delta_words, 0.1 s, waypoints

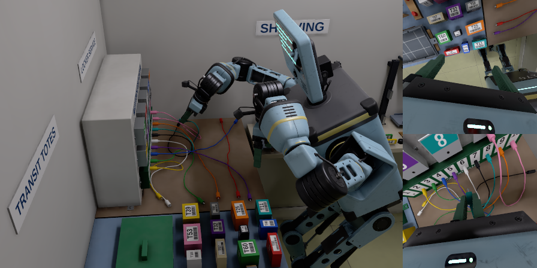R -81 852 1471, -56 82 9, 17 0 99, 14. L 189 722 1031, 0 100 0, 41 0 91, 110. Base. Camera 1056, 0 53 85, 100 1 0

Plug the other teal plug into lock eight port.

R left 75 down 10 near 5 ccw 9 close 13 L right 0 tipaway 0 B500500500
